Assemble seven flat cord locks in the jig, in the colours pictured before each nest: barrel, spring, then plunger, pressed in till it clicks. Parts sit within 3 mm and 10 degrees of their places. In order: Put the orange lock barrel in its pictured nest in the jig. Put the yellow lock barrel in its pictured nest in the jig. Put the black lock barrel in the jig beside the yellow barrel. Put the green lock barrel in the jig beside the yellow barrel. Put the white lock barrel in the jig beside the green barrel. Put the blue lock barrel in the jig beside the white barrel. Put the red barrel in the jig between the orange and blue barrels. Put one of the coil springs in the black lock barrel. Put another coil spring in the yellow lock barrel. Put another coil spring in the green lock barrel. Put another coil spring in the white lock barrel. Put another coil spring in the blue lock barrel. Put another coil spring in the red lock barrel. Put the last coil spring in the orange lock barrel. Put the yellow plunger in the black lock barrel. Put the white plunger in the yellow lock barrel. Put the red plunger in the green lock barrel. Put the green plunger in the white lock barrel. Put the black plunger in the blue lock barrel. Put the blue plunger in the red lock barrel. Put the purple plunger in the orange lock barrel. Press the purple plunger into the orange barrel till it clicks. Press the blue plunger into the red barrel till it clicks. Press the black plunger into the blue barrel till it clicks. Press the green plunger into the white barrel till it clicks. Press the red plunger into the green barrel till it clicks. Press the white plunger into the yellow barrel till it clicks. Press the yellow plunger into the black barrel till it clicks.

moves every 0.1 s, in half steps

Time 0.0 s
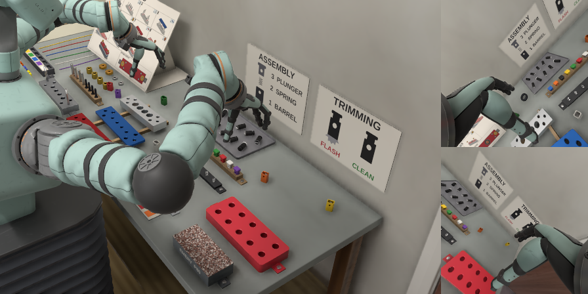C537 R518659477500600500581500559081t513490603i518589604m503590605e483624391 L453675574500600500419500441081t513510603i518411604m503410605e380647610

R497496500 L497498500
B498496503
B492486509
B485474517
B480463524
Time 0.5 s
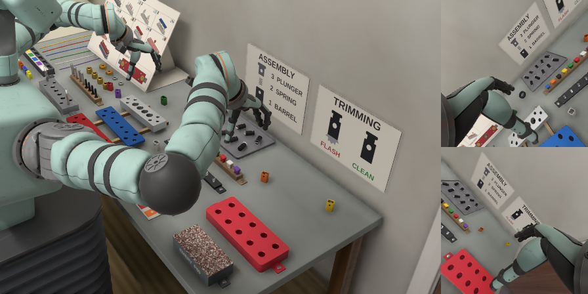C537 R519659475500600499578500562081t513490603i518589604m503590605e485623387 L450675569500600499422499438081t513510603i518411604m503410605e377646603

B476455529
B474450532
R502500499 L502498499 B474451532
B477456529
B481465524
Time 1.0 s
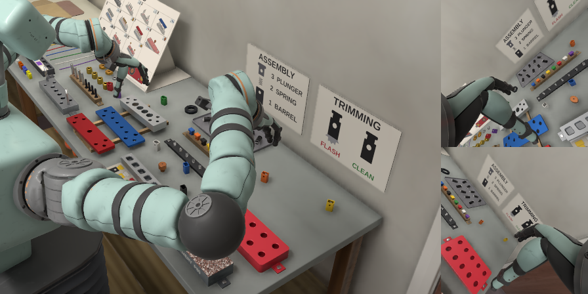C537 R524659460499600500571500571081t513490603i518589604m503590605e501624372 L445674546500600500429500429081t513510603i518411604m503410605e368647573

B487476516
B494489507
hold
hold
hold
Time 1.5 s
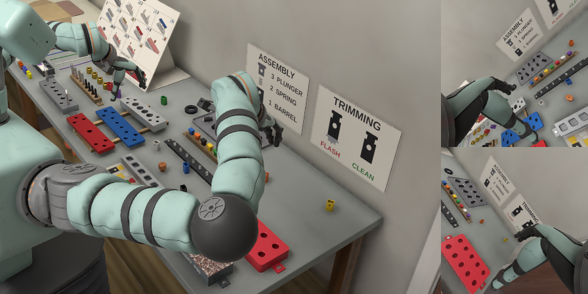C537 R525659460500600500569500572081t513490603i518589604m503590605e505624369 L444675544500600500431500428081t513510603i518411604m503410605e365647565

hold
hold
hold
hold
hold
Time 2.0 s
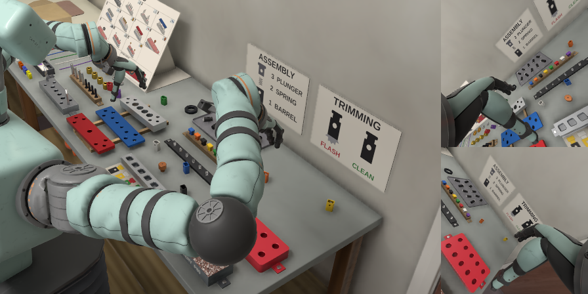C537 R525659459500600500569500572081t513490603i518589604m503590605e505624368 L444675543500600500431500428081t513510603i518411604m503410605e366647565

hold
hold
R498494497 L498494497
Re502512503 Le504502502
Re505522506 L497496500e506506505
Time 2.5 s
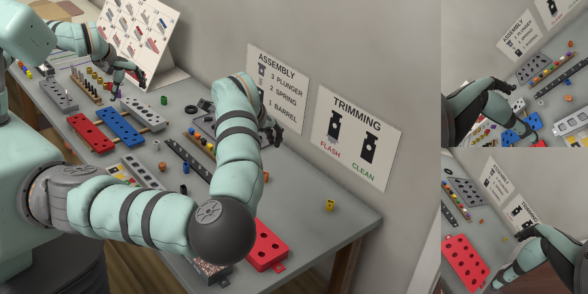C537 R525659459500600500569500572081t513490603i518589604m503590605e505624368 L444675543500600500431500428081t513510603i518411604m503410605e366646565

R497496500e506530508 L498496501e509510508
Re506532508 Le509508508
R497494500e507536510 Le509508508
Re508536511 L496496498e509510508
R496496498e508534511 Le509512508
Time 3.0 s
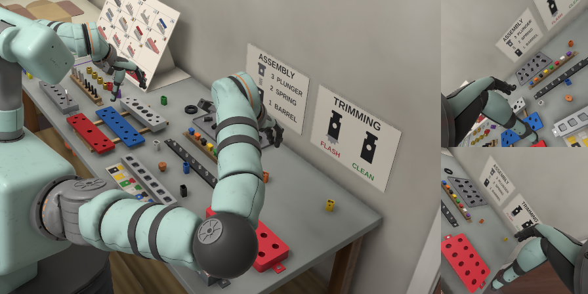C537 R525659459500600500569500572081t513490603i518589604m503590605e506633370 L444675543500600500431500428081t513510603i518411604m503410605e368649568

Re508528511 Le508510507
R497498500 L497498500
Re506510508 Le504506502
hold
hold
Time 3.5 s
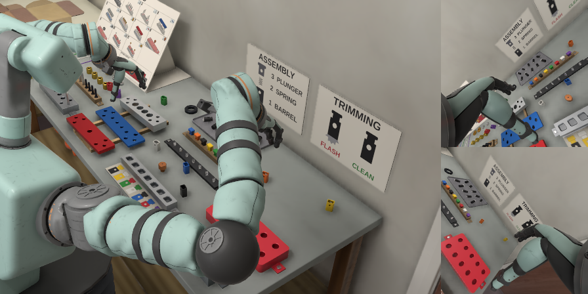C537 R525659459500600500569500572081t513490603i518589604m503590605e507638371 L444675543500600500431500428081t513510603i518411604m503410605e369650569

hold
hold
R501498514t500501500i500499500m500499500 L487498510t500499500i500501500m500501500
R504498529t500506501i500494501m500493500 L473498520t500494501i500506501m500507500
R508498554500498500500t500511501i500488501m500488500 L457498537500502500500t500489501i500512501m500512500
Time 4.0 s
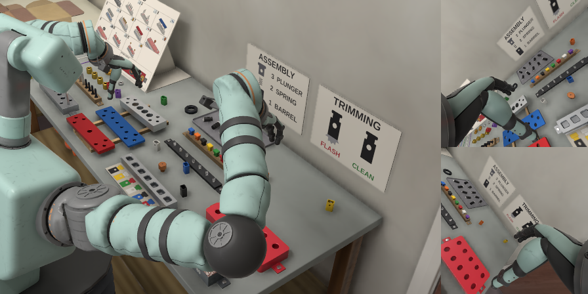C537 R526659462500600500569500572081t513491604i518587605m503588605e509638374 L442675545500600500431500428081t513509604i518413605m503412605e365651569

R512500573500496500500t500515501i500486501m500488500 L442498550500506500500t500485501i500514501m500512500
R514506589500494500500t500513500i500488500m500488500 L434500556500506500500t500487500i500512500m500512500
R516512595502494499500t500512500i500489500m500488500 L433498557500506500500t500488500i500511500m500512500e408520483
R517518597500494497500t500511500i500489500m500488500 L431496558500506500500t500494500i500510500m500512500e404514474
R517526594500492497500t500506500i500496500m500495500 L431498558500506500500t500494500i500503500m500502500e403500467
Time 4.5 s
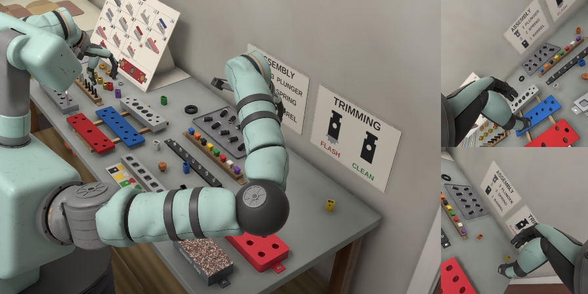C537 R531663489499600499565501576042t513512605i518566606m503567605e521642399 L423674562501600500426500432045t513490605i518433606m504433605e339655565

R517536590502492499500t500505500i500495500m500495500 L431498558501506502500t500498500i500501500m500501500
R516546585502494499500t500502500i500498500m500499500 L433500557501506502500i500502500m500501500e416470447
R515550574503494498500t500507499i500494499m500497499 L439498552500508500500t500493499i500507499m500505499e439490458
R512554560503494498500t500500499i500498500m500499500 L444498546500508500500t499500500i500501500m500501500e466542485
R510562554502494499500t500506499i500496499m500497499 L440504547501506502500t500493499i500504499m500502499e479576498
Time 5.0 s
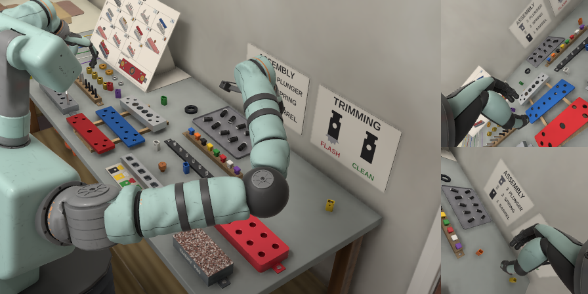C537 R535677510499600499560501580034t513517604i518562605m504564605e524651418 L406674577501600500422500438038t513486604i518437605m504434605e319655554

R512574553502494499500t500498500i500502500m500499500 L434512552501506502500t500501500i500498500m500501500e483586497
R510584547502492499500 L438522551m500501500e485580494
R507590537502492499500t500497501 L450534540500504503500
R506594525502492499500 L467538522
R506596515502494499500 L484536509
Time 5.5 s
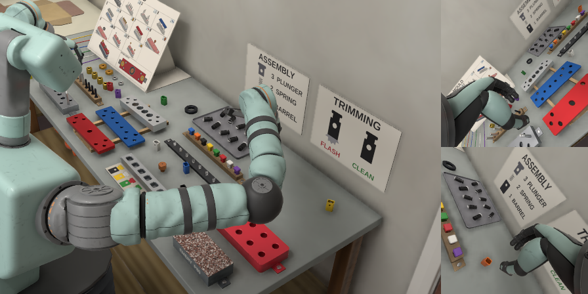C537 R537702522500600499554501584036t513515605i518563605m504563605e524665428 L393683588500600499419500441038t513486604i518436605m504435605e315675552

R504588509502494499500 L496524501
R501574504 L500508497500500500500
R500558500
R499542498
R500524497
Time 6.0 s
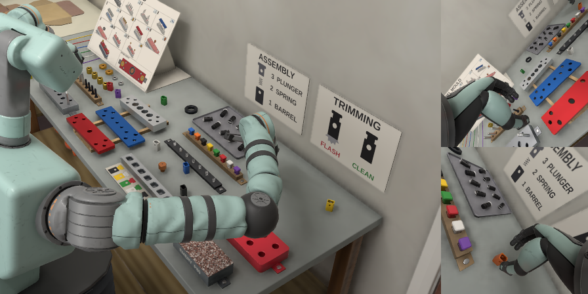C537 R537719523500600499552500585036t513515605i518563605m504563605e522676429 L393685589500600500419500441038t513486604i518436605m504435605e315678551

R500510497
R499502498
R499500498
hold
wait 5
R499494496 L498494494
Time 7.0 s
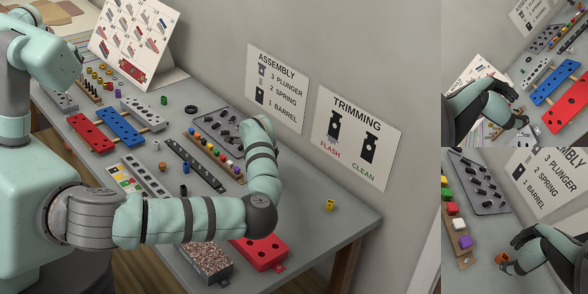C537 R538721523500600500552500585036t513515605i518563605m504563605e522677429 L393685589500600500419500441038t513486604i518436605m504435605e315677551

hold
R499494496
R499496496
hold
Rt500503500i500499500m500499500
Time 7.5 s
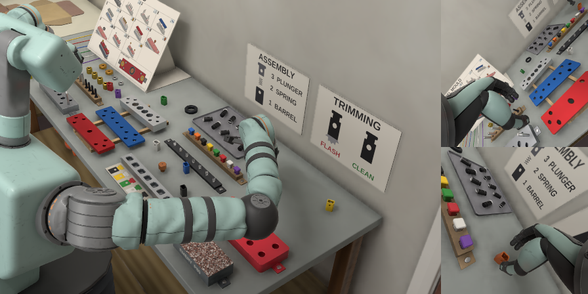C537 R537720523500600500552500585036t513515605i518563605m504563605e522677428 L393685588500600499419500441038t513486604i518436605m504435605e315677551

R500506497t500506500i500496500m500496500
R500514497501498502500
R500518497t500505499i500496500m500496500
R500518497t500505500i500496500m500496500
R499514498i500496500m500496500
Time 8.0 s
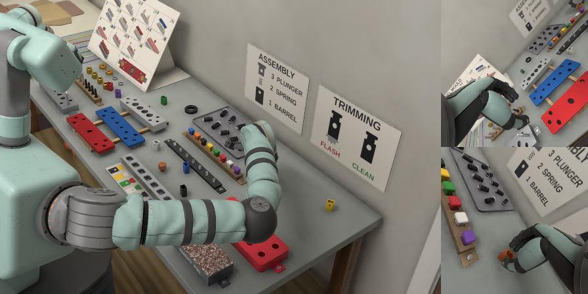C537 R538725523499600500552500586023t513522604i518558605m504558605e522679428 L393685588500600499419500441038t513486604i518436605m504435605e315677551

R499508498t500503500i500496500m500496500
Rt500504500i500496500m500496500
R499498496t500504500i500496500m500496500
Rt500504500i500496500m500496500
Rt500504500i500496500m500496500
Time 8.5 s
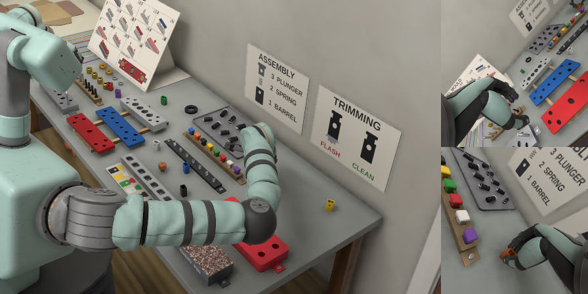C537 R538726523499600500552500586013t513527605i518553605m504553605e522680428 L393685588500600499419500441038t513486604i518436605m504435605e315677551

Rt499500500i500495500m500496500
Rt500502499i500499500m499500500
R500488497t500507498i500497499m500500499
R499474498t501512496i500496498m500499499
R491456494502502499500t501512497i500494498m501497499
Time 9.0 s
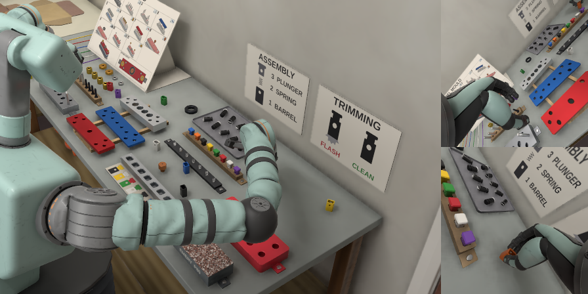C537 R537722523500600500552500585011t513528604i518551605m503552605e522678428 L393685588500600499419500441038t513486604i518436605m504435605e315677551

R477442489502504499500t501511497m500496499
R455446479500508500500t501510497
R430460470498512501500i499493497
R418476463498516501500
R413490463500516500500
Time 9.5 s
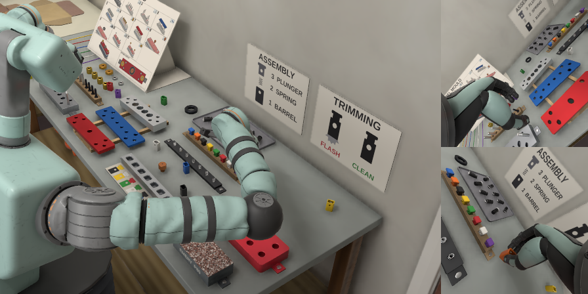C537 R521712516500600501561499579010t513529604i518551605m503552605e524672424 L393685588500600499419500441038t513486604i518436605m504435605e315677551

R411496464500516500500
R411498464498516501500
R410498462500516503500
R410498462500516503500
R410498462498516501500
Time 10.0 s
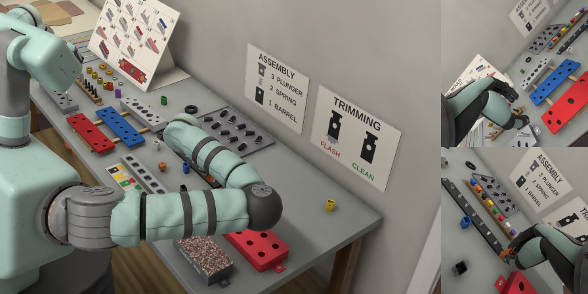C537 R496712506500600501572499569010t513529604i518551605m503552605e524669427 L393685588500600499419500441038t513486604i518436605m504435605e315677551

R410498462498516501500
R413498463498516501500
R417500465498514501500
R429508471498510501500
R445516476498506501500
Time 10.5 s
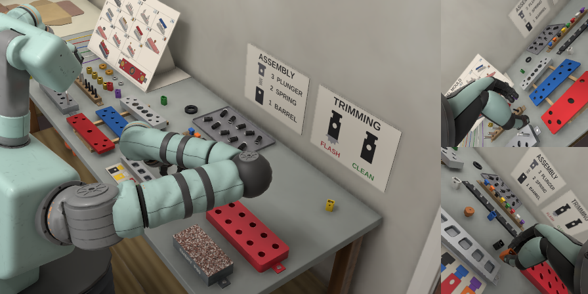C537 R475714497500600501580499560010t513529604i518551605m503552605e519661442 L393685588500600499419500441038t513486604i518436605m504435605e315677551

R468520484
R487522492
R498518497
R500508497
R500502497
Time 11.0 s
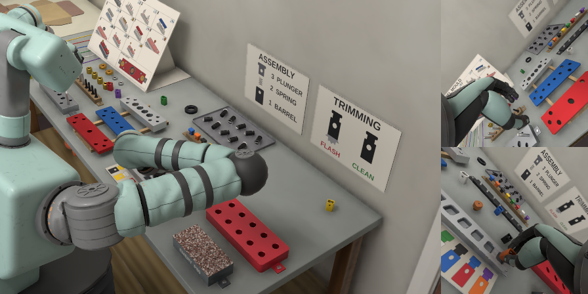C537 R472718496500600500581500559010t513529604i518551605m503552605e518663446 L393685588500600500419500441038t513486604i518436605m504435605e315677551

hold
hold
Ri500494498m501496498
hold
hold
R498500497499500496500
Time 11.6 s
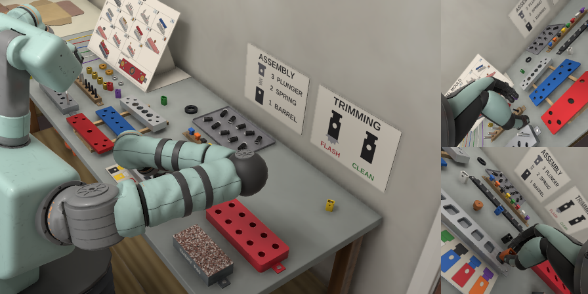C537 R472719496500600500580500559010t513529604i518551605m504552605e518663446 L393685588500600499419500441038t513486604i518436605m504435605e315677551

R496504498497498492500
R496508498
R498512497
R500512497
R500510497
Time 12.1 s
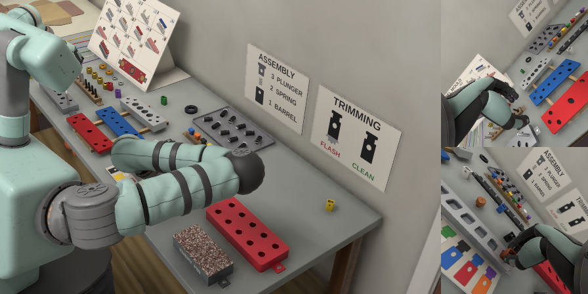C537 R472722496503600499580498560010t513529604i518551605m504552605e516664448 L393685588500600499419500441038t513486604i518436605m504435605e315677551

R499506498
R499502498
hold
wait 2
Rt501505498i500497499m500498499
R500500497t499500500i500499500m500499500
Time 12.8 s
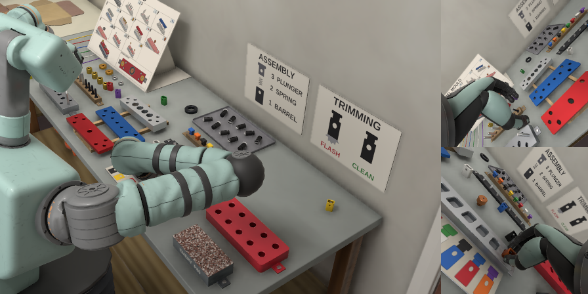C537 R472723496503600499580498560010t513529604i518551605m504552605e516666448 L393685588500600499419500441038t513486604i518436605m504435605e315677551

Rt500499500i500501500m500501500
Rt500499500i500502500m500502500
Rt500498500i500503500m500503500
R498496497t500497500i500503500m500503500
R498484497t500490500i500509500m500508500
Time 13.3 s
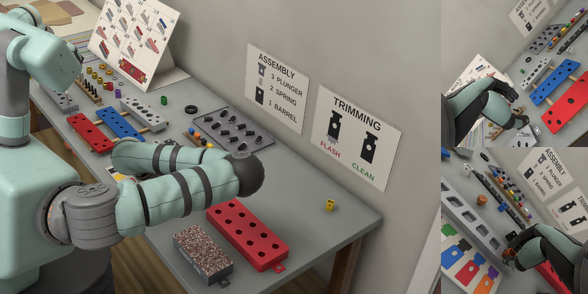C537 R472723496503600499580498560016t513526604i518554605m504554605e516666448 L393685588500600499419500441038t513486604i518436605m504435605e315677551

R505470496t500490500i500509500m500509500e504488492
R530462497500498500500
R558464497500494500500
R579478496501490502500
R595490494501486502500t500499500
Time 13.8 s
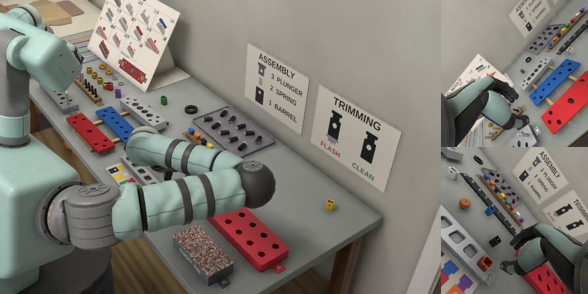C537 R481716496503600499578499563034t513516604i518563605m504563605e522665434 L393685588500600499419500441038t513486604i518436605m504435605e315677551

R602496494502484499500
R602498497502484499500
R600498498502484499500
R602498497502484499500
R601498495500484500500
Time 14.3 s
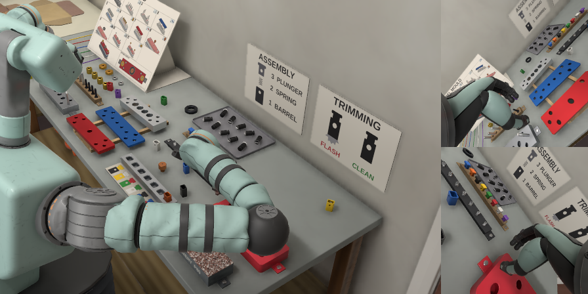C537 R512716496502600500567499574035t513516604i518563605m504563605e525668409 L393685588500600499419500441038t513486604i518436605m504435605e315677551

R601498495500484500500
R601498495500482500500
R599496496503482500500
R600496498503484500500
R599498496500484500500
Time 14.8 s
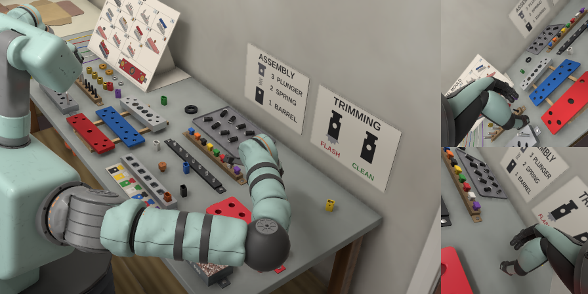C537 R540715496500600500554500584035t513516604i518563605m504563605e524667401 L393685588500600500419500441038t513486604i518436605m504435605e315677551

R599498496499484498500
R599498499502484499500
R598498497502484499500
R592498497500484500500
R579502499499488498500
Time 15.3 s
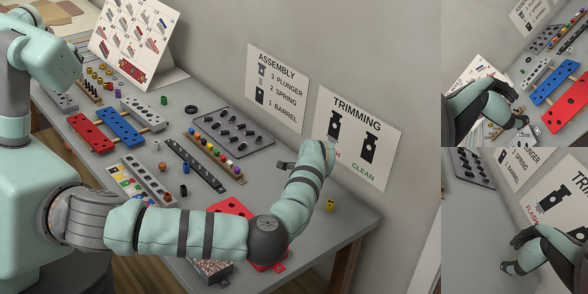C537 R568716495499600500541500591035t513516604i518563605m504563605e525671409 L393685588500600500419500441038t513486604i518436605m504435605e315677551

R562508499499494498500
R539514499
R519518499
R504514499 L498496497
R497506500
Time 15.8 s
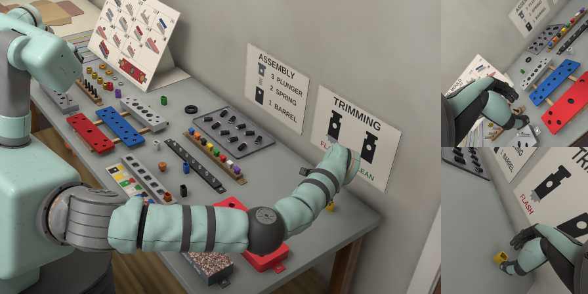C537 R579720495500600500539500592035t513516604i518563605m504563605e524674417 L393685588500600500419500441038t513486604i518436605m504435605e315677551

R497502500
hold
hold
hold
hold
R496506498t500505500i500496500m500495500
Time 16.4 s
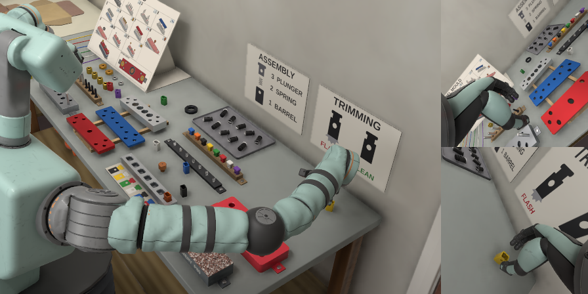C537 R579720495500600500539500592035t513516604i518563605m504563605e524675417 L393685588500600500419500441038t513486604i518436605m504435605e315677551

R496514498
R499516498t500505500i500496500
R499514498t500504500i500496500m499495500
R497512500t500504500i500496500m499495500
R496506498t500504500i500496500m500495500
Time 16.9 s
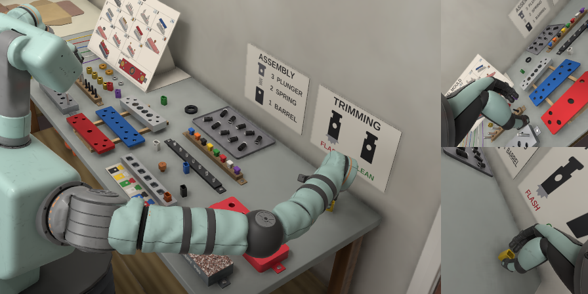C537 R579725495500600500539500592022t513522604i518557605m503556605e524677418 L393685588500600500419500441038t513486604i518436605m504435605e315677551

R498500497t500504500i500496500m500495500
Rt500504500i500496500m500495500
Rt500504500i500496500m500495500
Rt500504500i500496500m500495500
Rt499500500i500496500m500499500
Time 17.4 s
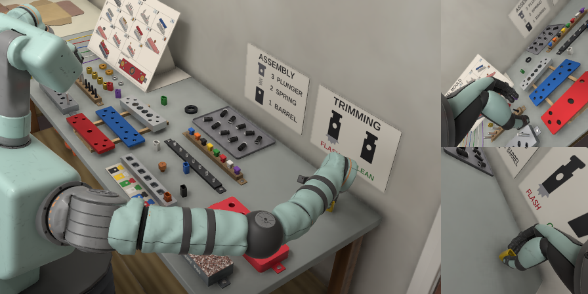C537 R579726495500600500539500592013t513526605i518552605m503550605e524677417 L393685588500600500419500441038t513486604i518436605m504435605e315677551

R499496498t500502499i499500500
R499484498t500506498i499498499m500498499
R494468499t501511497i499497499m500496499
R481448501t501512497i500494498m500495498
R463436507502502499500
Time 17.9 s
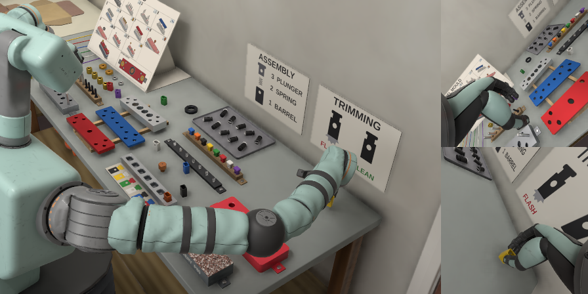C537 R577719496500600500539500592010t513528604i517552605m503550606e524674416 L393685588500600499419500441038t513486604i518436605m504435605e315677551

R436448518502506499500i500493498e504466475
R414468521500510500500m501495498
R403482524501512502500
R400494527500512503500
R399498528500512503500
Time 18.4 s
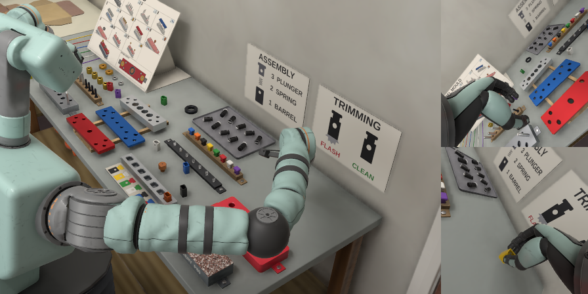C537 R554712502501600500547500588010t513528604i518551605m504550606e525667409 L393685588500600500419500441038t513486604i518436605m504435605e315677551

R397496526501512502500
R399496525501512502500
R399498525500512500500
R400496527500514500500
R400498527500514503500
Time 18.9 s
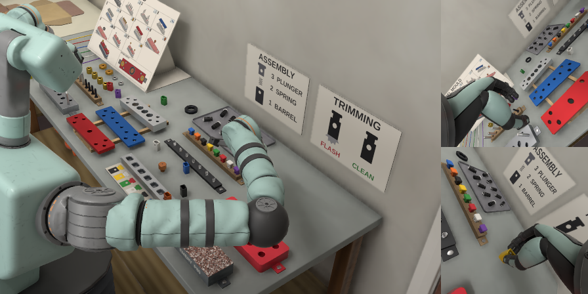C537 R526712509501600500558499582010t513528604i518551605m504550606e525666416 L393685588500600500419500441038t513486604i518436605m504435605e315677551

R400498527500512503500
R400496527501512502500
R402496525500514500500
R401496524498514501500
R400496527500512503500
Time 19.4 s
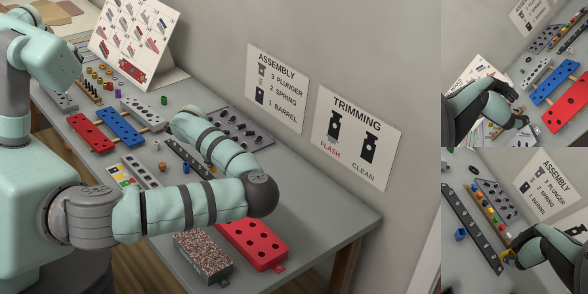C537 R501712516501600500567499575010t513528604i518551605m504550606e522666435 L393685588500600500419500441038t513486604i518436605m504435605e315677551

R400498527501512502500
R401498524500512500500
R401496524500514500500
R402496525501514502500
R402496525501512502500
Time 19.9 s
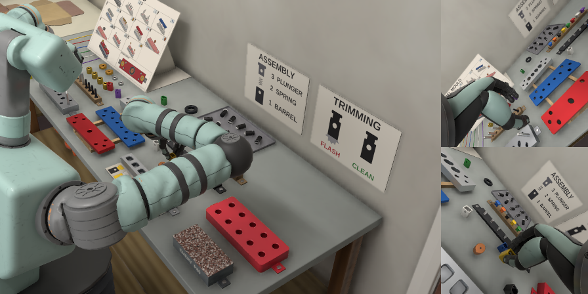C537 R471712525501600500576500565010t513528604i518551605m504550606e509661460 L393685588500600499419500441038t513486604i518436605m504435605e315677551

R403496524500510500500
R407498522500510500500
R420506519501506502500
R438516514
R468522504
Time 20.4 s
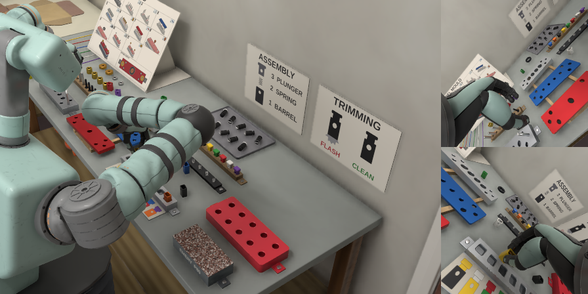C537 R449713531501600500580499559010t513528604i518551605m504550606e490656477 L392685588500600499419500441038t513486604i518436605m504435605e315677551

R492524499
R500518497
R500508497
R499500498500502500500
hold
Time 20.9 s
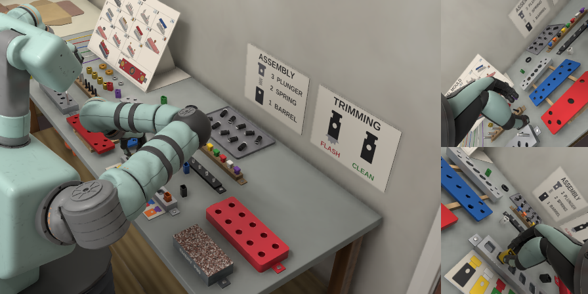C537 R446719532500600500581500559010t513528604i518551605m504550606e489659478 L393685588500600499419500441038t513486604i518436605m504435605e315677551

R500498497
hold
hold
hold
R499498496502488496500
